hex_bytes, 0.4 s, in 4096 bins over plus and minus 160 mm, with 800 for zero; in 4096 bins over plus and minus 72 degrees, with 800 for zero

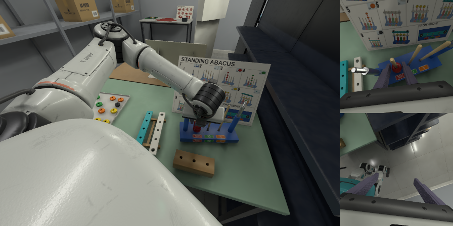R 366 207 -200, 0 100 0, 70 0 -72, 128. L 125 410 367, 12 87 48, 97 0 -24, 40. Base. Head 46 44. Camera 494, 0 69 72, 100 0 0

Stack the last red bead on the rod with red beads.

8008008008008008000008C08006AF8008008009E0800800800800800
